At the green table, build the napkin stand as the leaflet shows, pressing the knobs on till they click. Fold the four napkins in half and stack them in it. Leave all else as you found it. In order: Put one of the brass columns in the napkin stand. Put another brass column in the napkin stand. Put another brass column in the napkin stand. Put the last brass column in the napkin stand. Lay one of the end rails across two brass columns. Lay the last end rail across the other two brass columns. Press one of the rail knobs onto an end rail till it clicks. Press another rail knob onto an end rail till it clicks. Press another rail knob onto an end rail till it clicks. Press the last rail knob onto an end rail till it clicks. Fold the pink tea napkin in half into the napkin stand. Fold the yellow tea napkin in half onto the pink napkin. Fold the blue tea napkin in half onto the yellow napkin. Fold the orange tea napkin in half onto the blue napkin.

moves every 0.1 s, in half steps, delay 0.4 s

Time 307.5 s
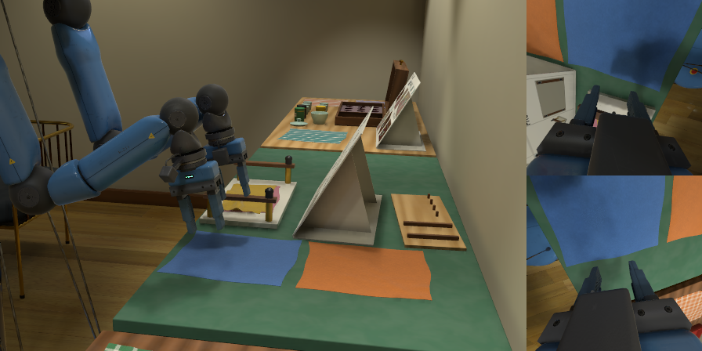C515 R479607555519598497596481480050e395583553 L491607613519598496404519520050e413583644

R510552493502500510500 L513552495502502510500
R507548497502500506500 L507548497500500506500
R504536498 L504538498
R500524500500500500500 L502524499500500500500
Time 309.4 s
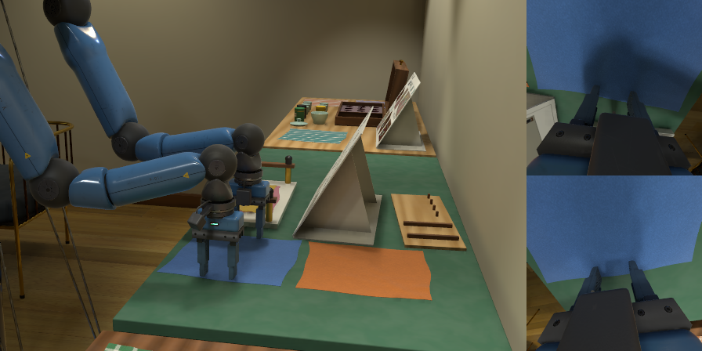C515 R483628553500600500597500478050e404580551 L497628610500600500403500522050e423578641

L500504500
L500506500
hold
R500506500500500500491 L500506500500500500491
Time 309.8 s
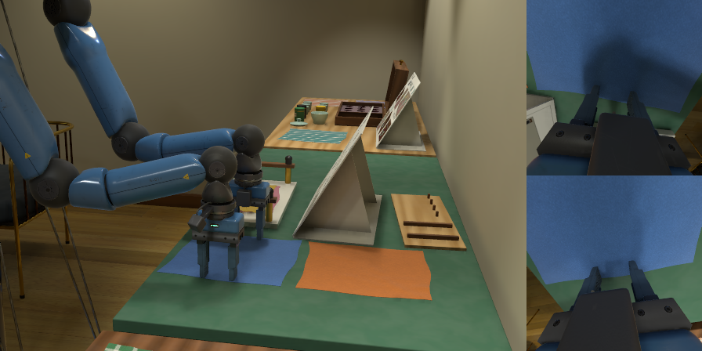C515 R483629553500600500597500478050e404580551 L497629610500600500403500522050e423578641

hold
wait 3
R500508500500500500491 L502506499500500500491
hold
R500506500500500500491 L502506499500500500491
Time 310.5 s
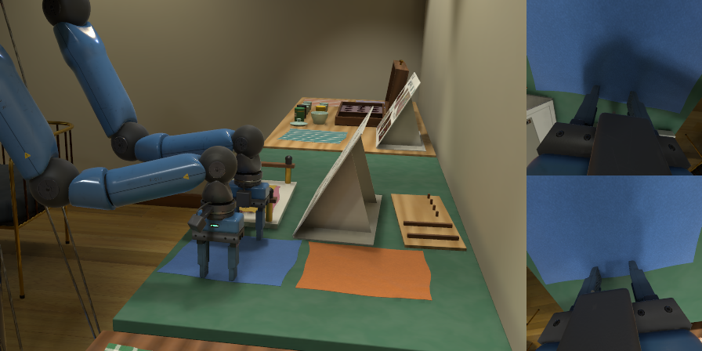C515 R483629553500600500597500478045e404580551 L497629610500600500403500522043e423578641

hold
R502506499501500502491 L500506500500500500491
hold
R500508500500500500493 L500506500500500500493
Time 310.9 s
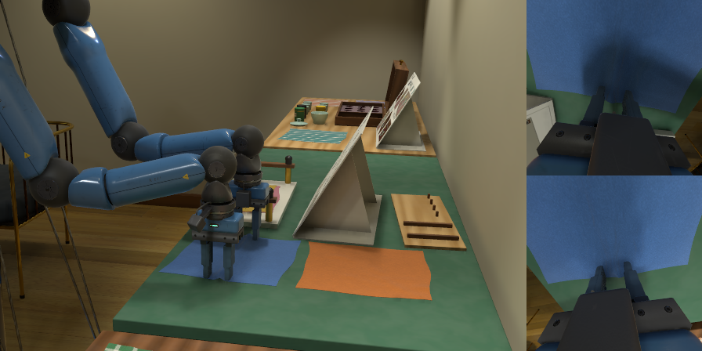C515 R483629553500600500597500478027e404580551 L496629610500600500403500522027e423578641

hold
R498506501500500500496 L500506500500500500496
hold
R497508499501500502497 L498506501501500502497
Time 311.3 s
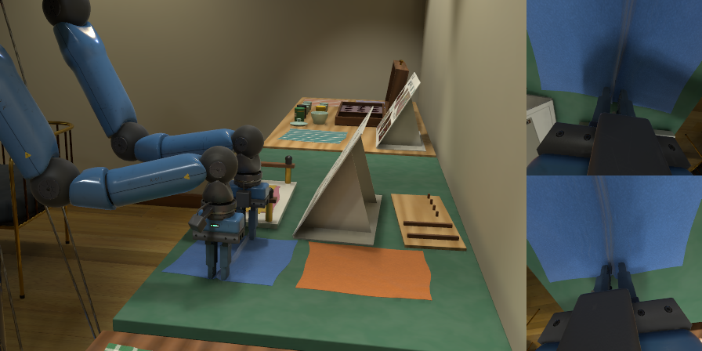C515 R484629553500600500597500478011e404580551 L497629610500600500403500522011e423578641

hold
hold
hold
R495510498499502503497
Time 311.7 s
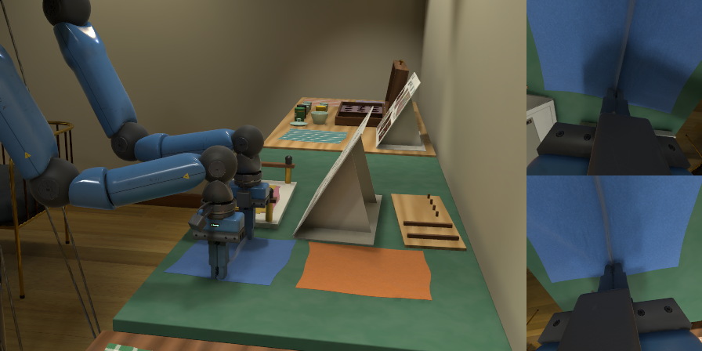C515 R484628553501600500598499478002e404580552 L497629610501600500403501522002e423578641

hold
L498508501
hold
hold
R495498498502498504500 L498496501500500500500
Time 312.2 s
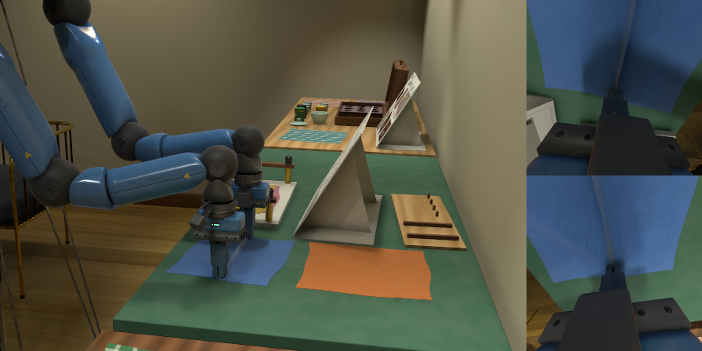C515 R484628553501600499597499478002e404580552 L497629610500600500403500522002e423578641

R495486498 L498482501
R497468497500500500500 L500464500499500498500
R499454498500500496500 L500450500498498496500
R500444500500500494500 L500444500498498494500
R500440500497500493500 L500440500499500492500
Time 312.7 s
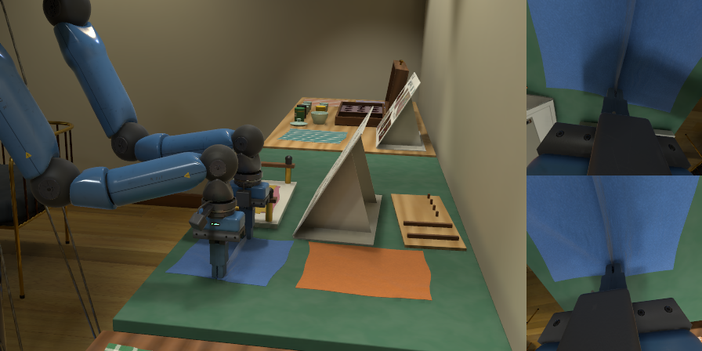C515 R484627553500600500598500478002e405580551 L497627610500600500403500522002e423578641

R500442500496500491500 L498442501497500488500
R500446500496498486500 L498446501496500486500
R502450499497498482500 L498450501497498482500
R502452499496498480500 L498452501498498479500
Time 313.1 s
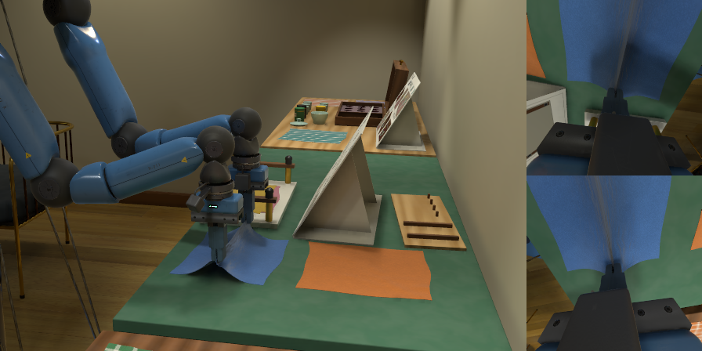C515 R484615552505600499598495478002e405580552 L497615610505600498403505522002e423578641

R502452499495498478500 L498454501495498478500
R501454497495498478500 L498454501495498478500
R504454498495498478500 L498452501496498480500
R504452498496498480500 L498452501496498480500
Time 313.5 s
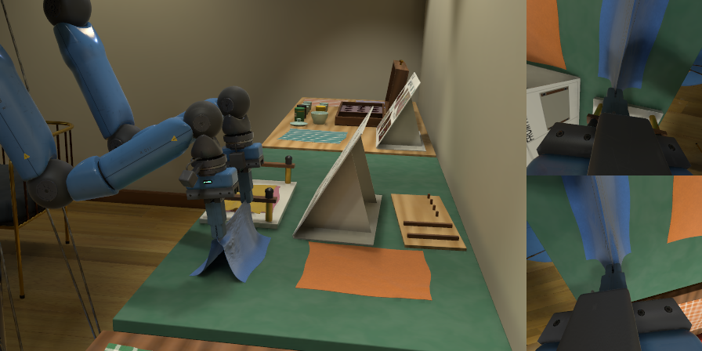C515 R484604552517598497596482480002e402581552 L496603610518598496404519520002e419580641

R502452499496498480500 L498452501498496479500
R502452499496498480500 L496452502498496479500
R504452498496496480500 L496452502496498480500
R504452498498496479500 L496452502496498480500
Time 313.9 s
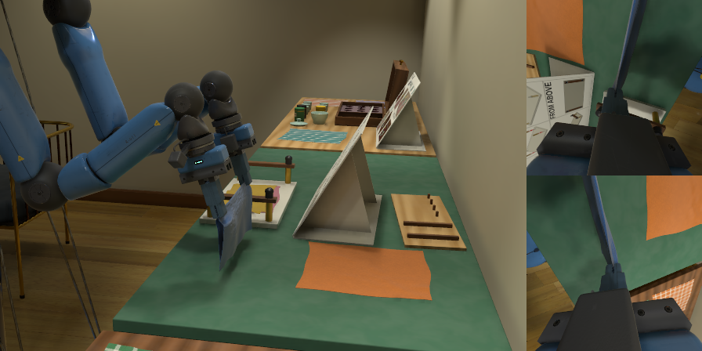C515 R485593552533594494592466482002e399582553 L496593610534594492408535518002e415581642

R502452499498498479500 L496452502498496479500
R502452499496498480500 L496454502498496479500
R502456499497498482500 L496458502497498482500
R502464499497498484500 L498462501498498486500
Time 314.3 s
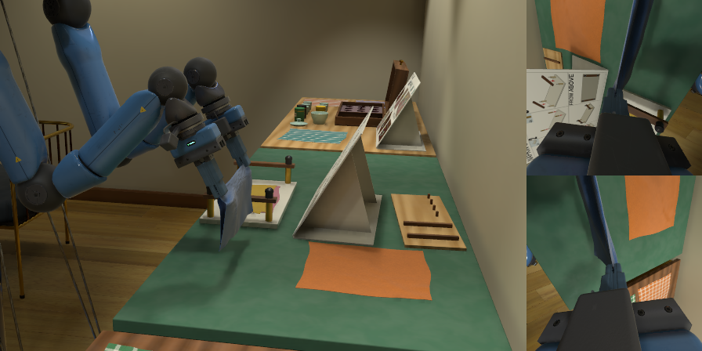C515 R485582552548587493586452486002e397583553 L495582610548587491414549515002e412583643

R502472499497498488500 L498472501500498489500
R502480499499498492500 L498480501499498492500
hold
R499498498
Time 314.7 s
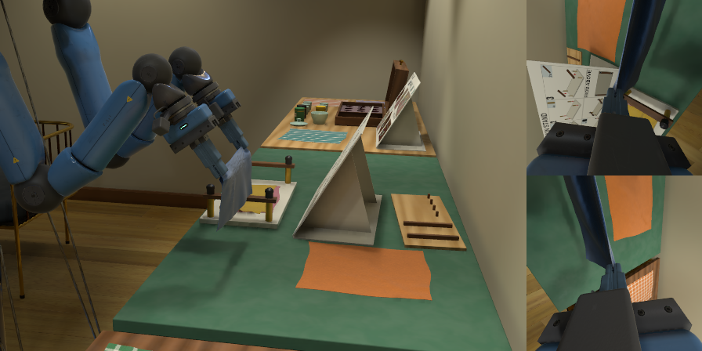C515 R486573552560580492579440488002e395583553 L494572610560579490421561512002e410583643

L500500500
hold
hold
hold
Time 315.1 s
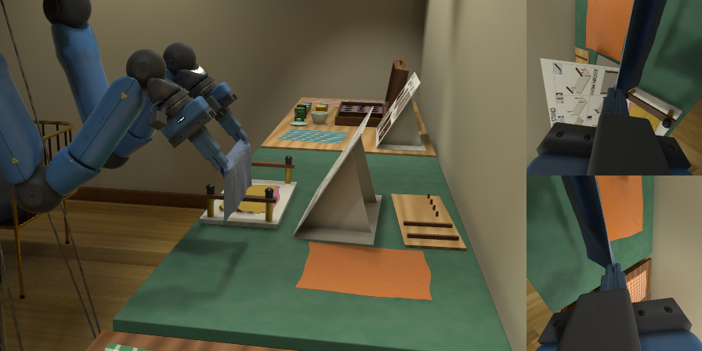C515 R486570552563578492577437489002e395583553 L494570610563577490423563511002e410583642

hold
hold
hold
hold
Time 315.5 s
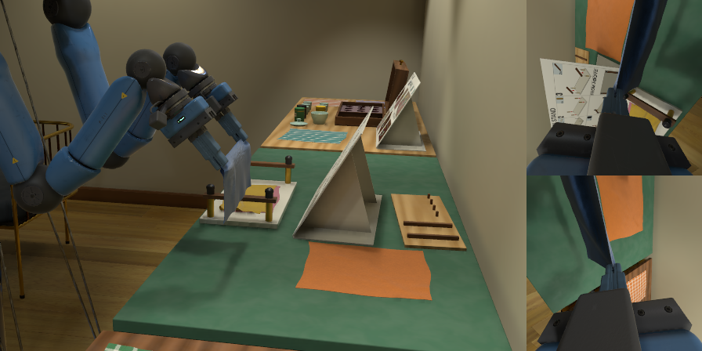C515 R486570552563578492577437489002e395583553 L494570610563577490423563511002e410583642

B500505500
B500513500
L502500504499500498500 B500522499
B501530499
B501538500
L500500506 B501544500
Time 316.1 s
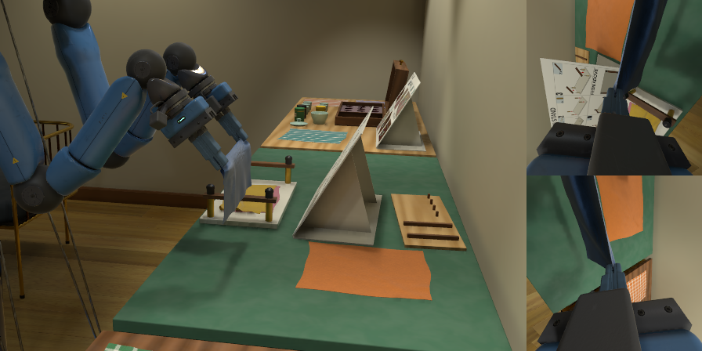C515 R486570553563578492577437489002e396583555 L494570612563577491423563511002e410583645

B501549499
B501554498
B501557499
B501559499
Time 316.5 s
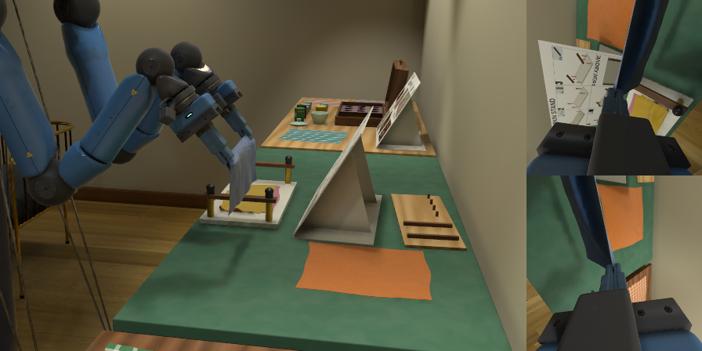C515 R489570570563578492577437489002e399583571 L498570628563577490424564511002e413583661

B501561499
B501562499
B501560499
B501557499
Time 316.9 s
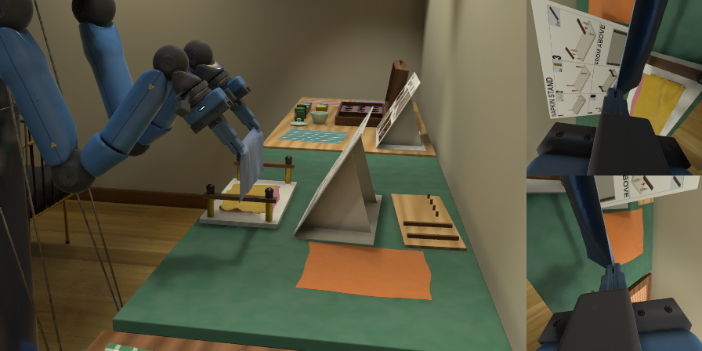C515 R494570594563578492577437489002e403583596 L502570652563577490424564511002e418583685

B501554499
B501549499
B501544499
B501537499
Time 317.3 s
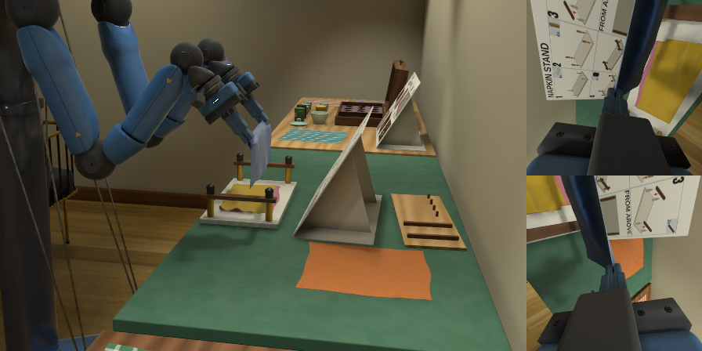C515 R499570620562578491577437489002e408583622 L508570679563577489424564511002e424583711

B501530499
B501522500
B500514500
B500506500
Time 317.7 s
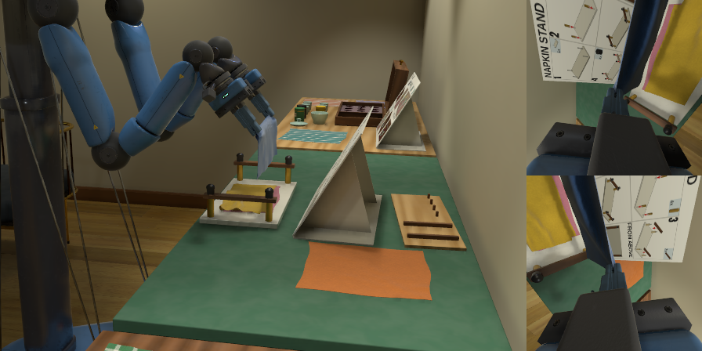C515 R503570640562578491577437488002e412583641 L512570698563577489424564512002e428583731

hold
hold
hold
hold
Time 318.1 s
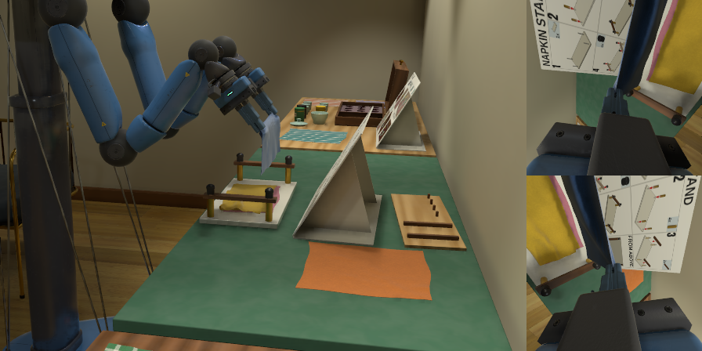C515 R504570646562578491577437488002e413583648 L513570705563577489424564512002e429583738

hold
hold
hold
hold
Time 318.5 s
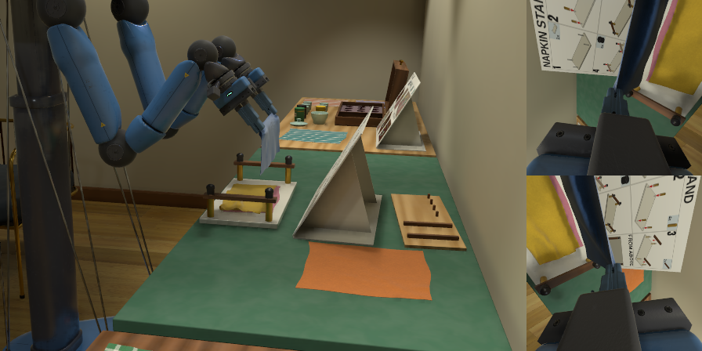C515 R504570645562578491577437488002e413583648 L513570704563577489424564512002e429583737

R503508501 L502508499
R508516503 L505516502503498501500
R512524503499500498500 L509526505
R514534503 L509534505500498500500
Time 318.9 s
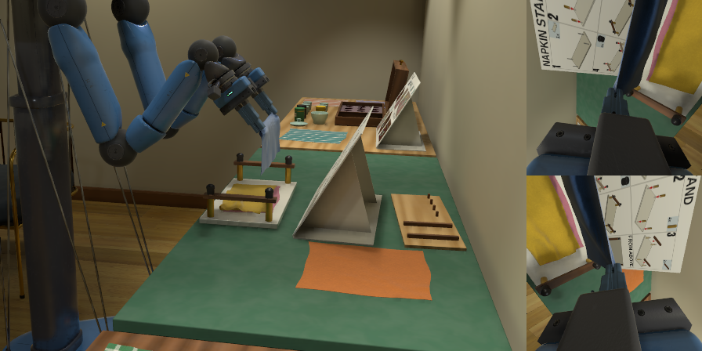C515 R504570646562578491577437488002e413583648 L513570704563577489424564512002e429583738

R512542503499498498500 L508542503499496498500
R510544504 L508544503
R508546503498498496500 L503548503501498497500
R505546502498498496500 L502546504500498496500
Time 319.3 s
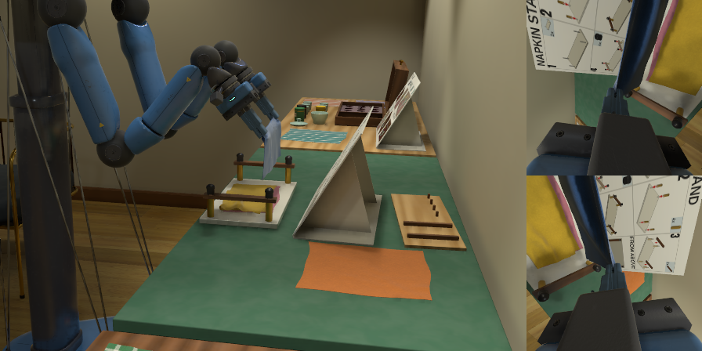C515 R507576646563577491576437488002e411584648 L515576705563577491423563511002e427584739

R503542503500498496500 L501542502
R503536501500498496500 L501536502498500496500
R500528500 L501526502498500496500
R500518500499500498500 L498518501
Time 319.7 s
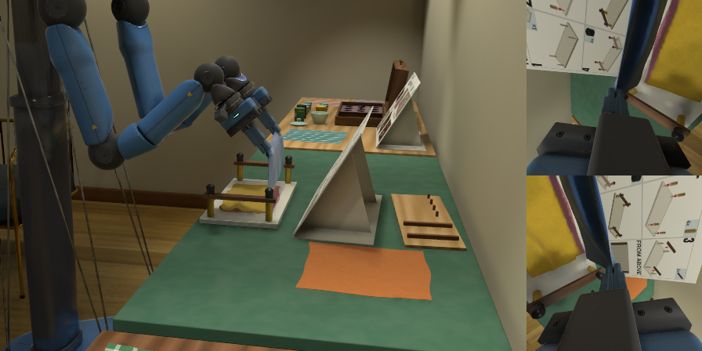C515 R509586647564576491575435490002e405586648 L516586705564576492425565510002e421586743

R500508500 L498510501499500498500
R500502500
hold
hold
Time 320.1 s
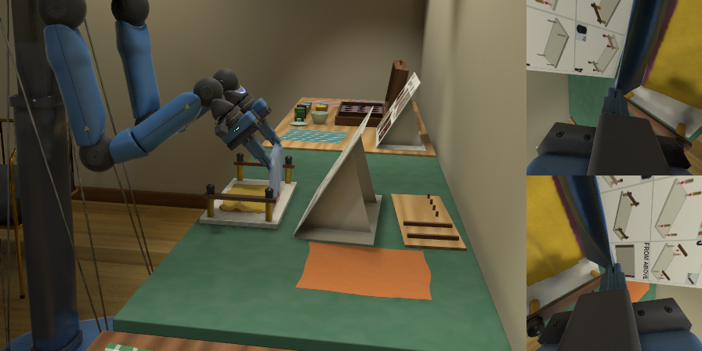C515 R509593647566575492574433491002e400587648 L516592706566575492426566509002e417587745

hold
hold
hold
R496502502499500498500 L496502502502500499500
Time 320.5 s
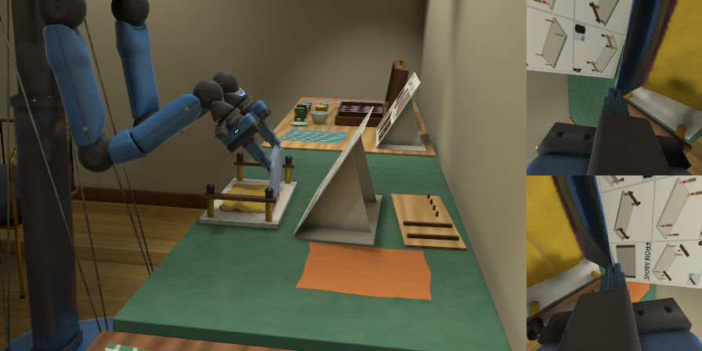C515 R509593647566575492574433491002e400587648 L516593706566574492426567509002e416587745

R492508501500500496500 L492506501501498497500
R486512502500500496500 L487512501
R482514503498500496500 L482514503500500496500
R480518504498500496500 L477518503500500494500
R476522504500500496500 L477520503
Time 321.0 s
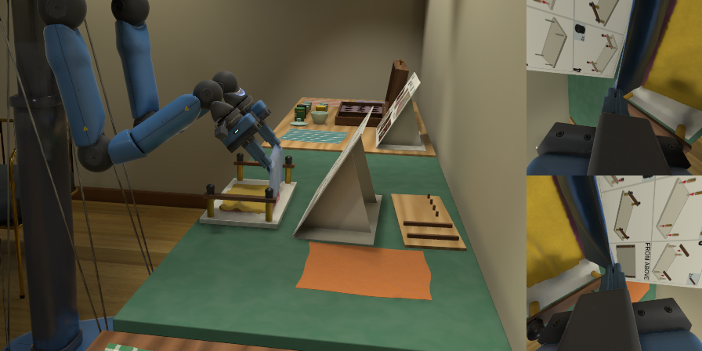C515 R509594648567574492573433491002e398587647 L516593706567574492426567509002e415587746

R476520504500500496500 L477520503498500496500
R476518504500500496500 L476520504498502496500
R477518503498500496500 L477518503500502496500
R481516501498500496500 L481514501500500496500
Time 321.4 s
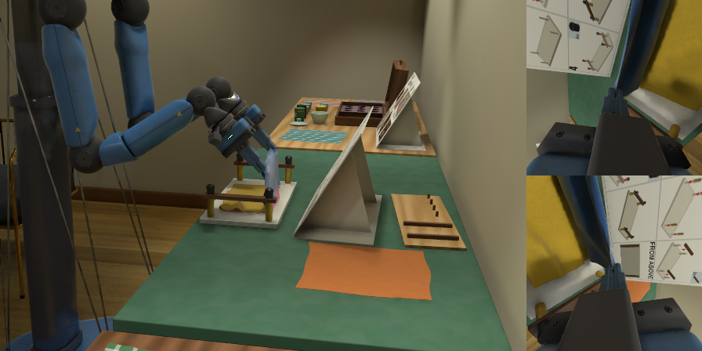C515 R505597648569572491571431491002e390588647 L512597706569572492429569509002e408588749

R486510502 L486512502
R489506500 L490508502
R496506500 L494504500
hold
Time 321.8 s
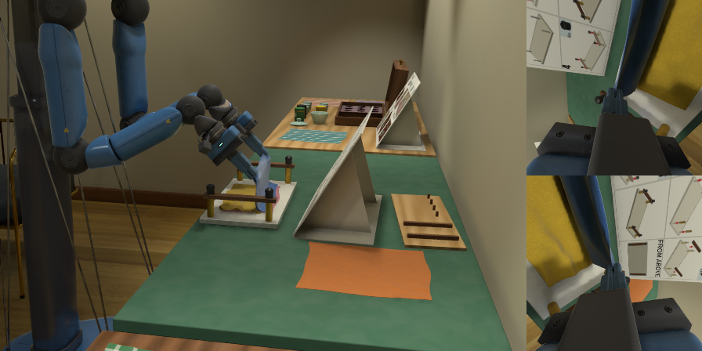C515 R499602649571570491569428492002e382588646 L507601707571570492431571509002e402588753

R500500500
hold
hold
R496502500 L496504502499500498500
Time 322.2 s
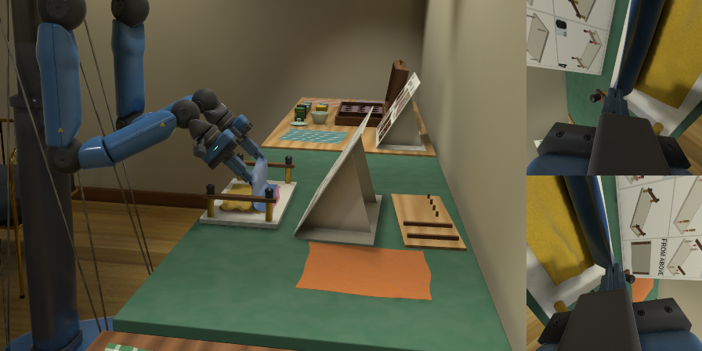C515 R498603649571569491569428491002e381588646 L505603707571570492431572509002e400588754

R489506500501498497500 L492508501
R486510502 L486512502499500498500
R481514501499500498500 L480516504499500498500
R477518503498500496500 L477518503498500496500
R476522504 L477520503
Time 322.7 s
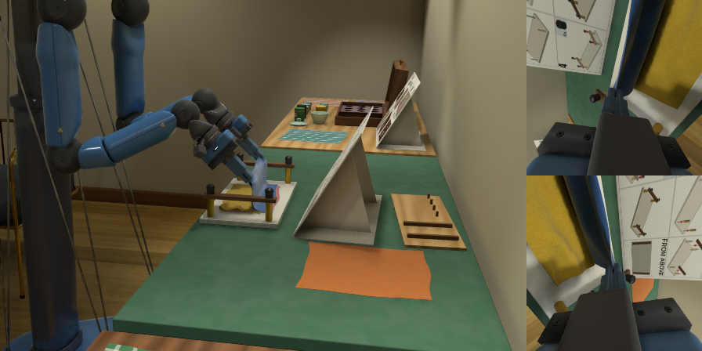C515 R497604649572569491569428492002e379588646 L504604707572569491431572509002e399588755

R476522504500502496500 L477522503501500497500
R475522502 L477524503501500497500
R477522501499500498500 L477524501498500496500
R477522503499498498500 L476522504498500496500
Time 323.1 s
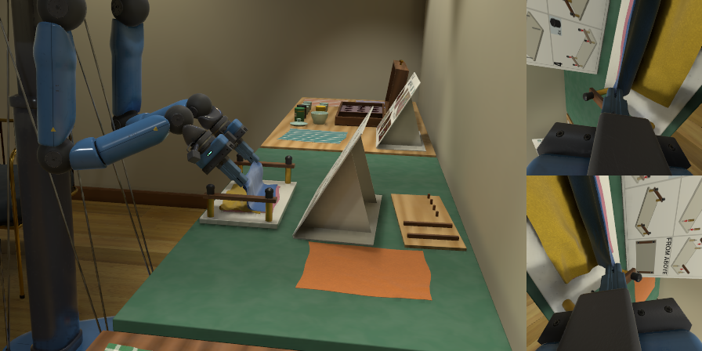C515 R493607650573568492567426492002e372588645 L500607708573568491433574508002e394588759

R477524503498500496500 L476522504
R477524503 L479522502501500497500
R479522502501500497500 L482522503500500496500
R483518501501500497500 L484518503
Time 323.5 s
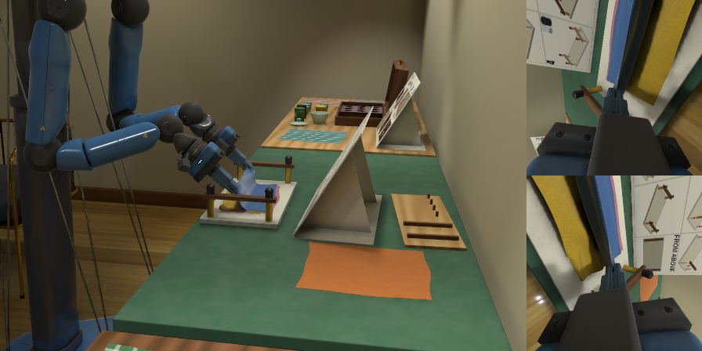C515 R487612650574566491566425492002e365586644 L495613708574566491434575508002e389587764

R489514500 L486514502
R492510501499500498500 L492510501
hold
L498500501
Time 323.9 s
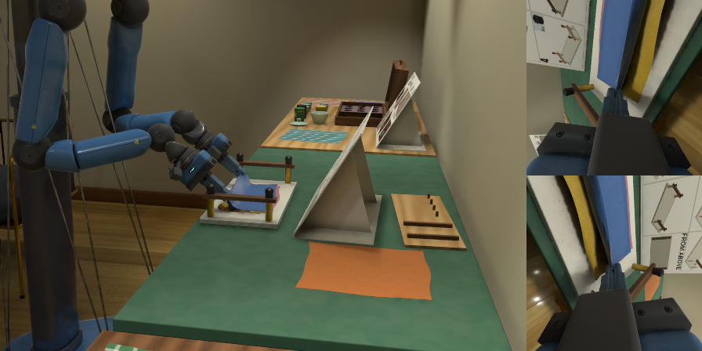C515 R483617651576564491564424492002e359585642 L490617709576564491436577508002e386585768

hold
L500500500
R498500501 L500500500
R494500500 L496500500499500498500
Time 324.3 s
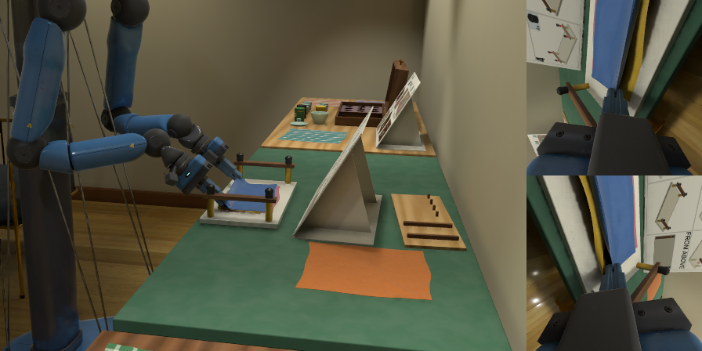C515 R481619651577564491563423492002e358585641 L489619709576564491436577508002e385585769

R492502501499500503500 L489500500
R494502500 L492500501
R497500499500500500500 L498500501
hold
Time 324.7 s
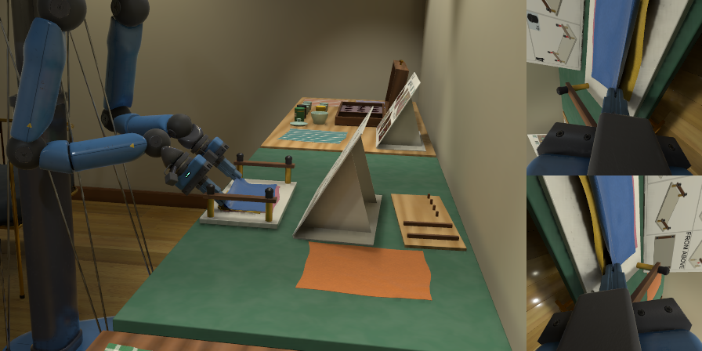C515 R481619651577564491563423492002e357584641 L488619709576564491436577508002e385585770

R500500500
hold
R500500500500500500514 L500500500500500500514
hold
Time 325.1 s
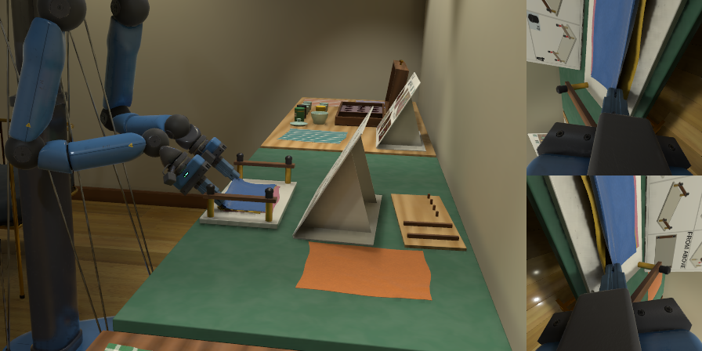C515 R480619651576564491564423492002e357584641 L487619709576564490437577508002e385585770

hold
hold
hold
hold
R498498501 L498498501
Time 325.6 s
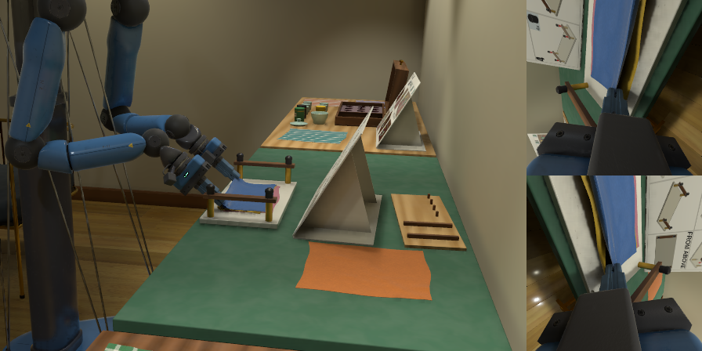C515 R480619651576564491564423492010e357584641 L487620709576564490437577508016e385585770

R490494502 L492494501
R482488503 L483486501
R477476503 L475476502
R476466504501500502500 L473466503501500502500
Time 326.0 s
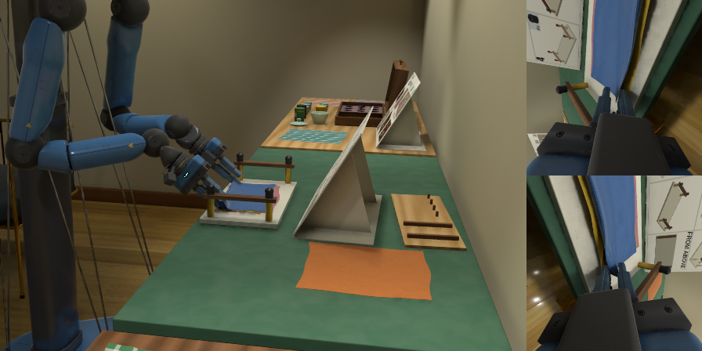C515 R480619651576564491564423492016e357584641 L487619710576564490437577508016e385585770

R480456509500502506500 L480456498500500506500
R489450511502502510500 L491452493500500511500
R501450513501502513500 L502452488502502514500
R508454514503502516534 L507452486503502516534
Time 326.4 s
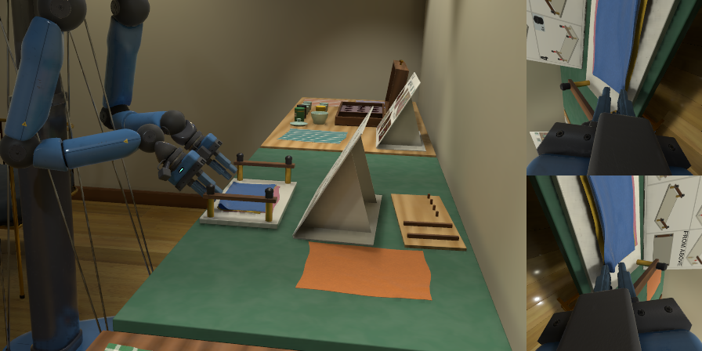C515 R475615652576565491564424492016e353583639 L482614710576564490436577508016e383584774

R515456515503502518500 L515456485503502518500
R521460515503504518500 L522460484503502518500
R528466514503502518500 L528466484503502518500
R532470515501502519500 L532470484503502518500
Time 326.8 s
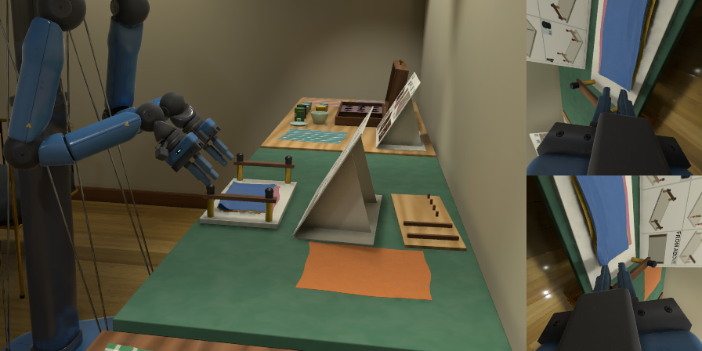C515 R474604655569572491571430490016e360585640 L481604708569572491429570509016e388586768

R537474515501502519500 L537474484503502518500
R539478514503502518500 L539480484503502518500
R538484512503502516500 L535484485503502516500
R535488511502502514500 L531488487501502513500
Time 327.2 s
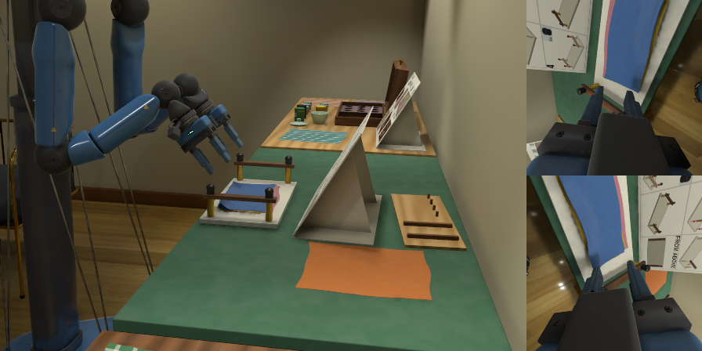C515 R480596658558581491580441487050e379588645 L487596704558581491420559512050e401588754

R525492509502502510500 L525492492500502511500
R515494505502500506500 L516494496500500506500
R507496501501500502500 L507496497501500502500
hold
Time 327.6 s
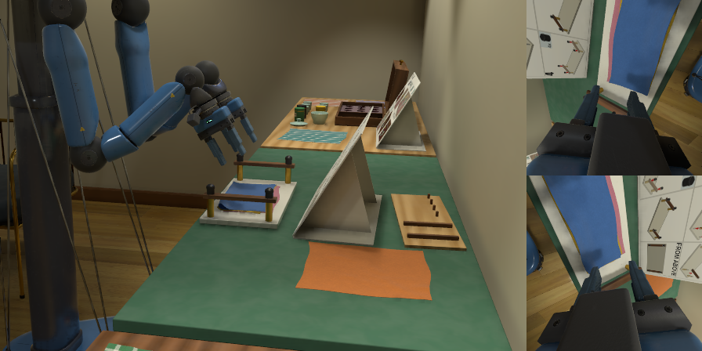C515 R488592661547588492587452485050e398587650 L495592701548588492414548515050e415587744

R500500500 L499500498500500500500
hold
L500498500
hold
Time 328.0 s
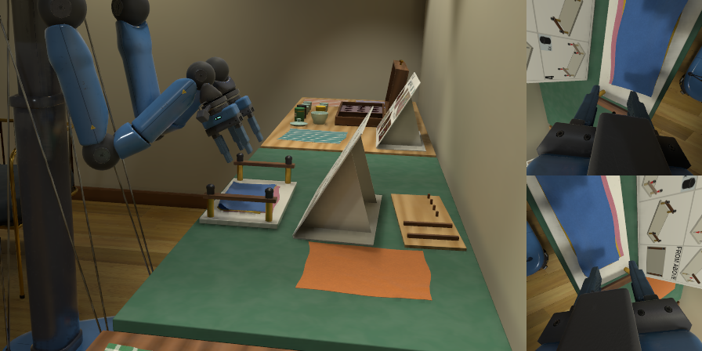C515 R491591662545589492588455484050e402586651 L498591700545589492412545515050e419586742

hold
R501502502
hold
hold
hold
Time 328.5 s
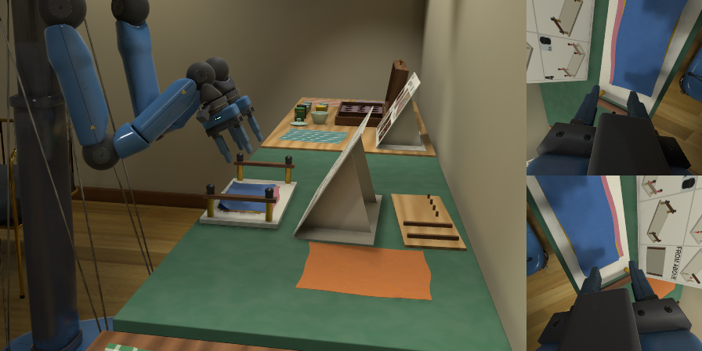C515 R491592662545589492588455484050e402586651 L498591700545589492412545515050e419586742

B501498500
B502493500
R499498498 B505484500
B507475501
B510468501
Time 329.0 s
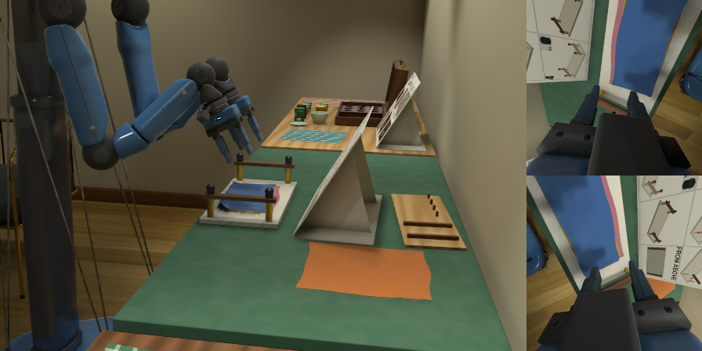C515 R491592662545589492588455484050e402587651 L498591700545589492412545515050e419586741

B512461500
B514454500
B515449501
L499500498 B516445501
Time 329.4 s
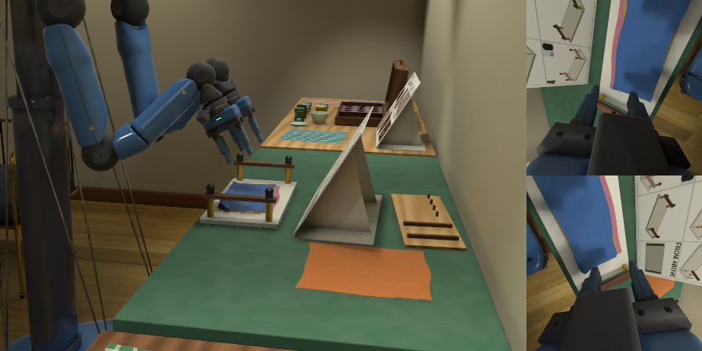C515 R492591654545589492588454485050e403586640 L498591692545589492412546515050e420586731

B518441501
B519437501
B519435501
B519435501
